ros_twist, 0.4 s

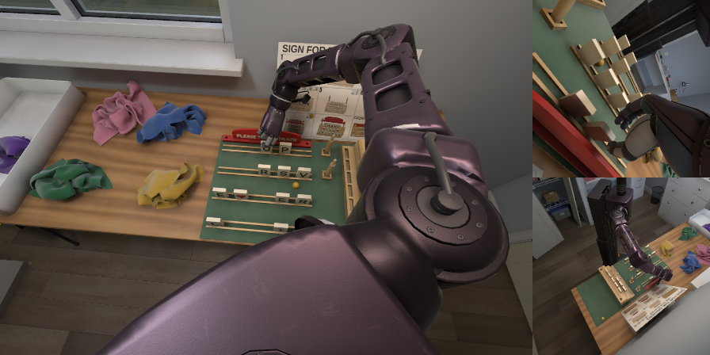R 459 -259 88, 28 26 -92, -78 62 -7, 26, tips 12 20 104, 20 58 105, 5 59 105, -8 34 55, -18 33 50. Base. Head -32 64. Camera 104 -36 657, 37 -23 -90, -53 -85 0

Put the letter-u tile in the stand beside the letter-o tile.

twist: {linear: {x: -0.004, y: 0.001, z: -0.044}, angular: {x: -0.02, y: 0.01, z: 0.00}}
gripper: {position: 0.026}
thumb: {thumb_x: 0.000, thumb_y: 0.000, thumb_z: 0.000}
index: {index_x: 0.000, index_y: 0.000, index_z: 0.000}
middle: {middle_x: 0.000, middle_y: 0.000, middle_z: 0.000}
ring: {ring_x: 0.000, ring_y: 0.000, ring_z: 0.000}
little: {little_x: 0.000, little_y: 0.000, little_z: 0.000}
cmd_vel: {linear: {x: 0.000, y: 0.000}, angular: {z: 0.000}}
head: {pan: 0.00, tilt: 0.00}
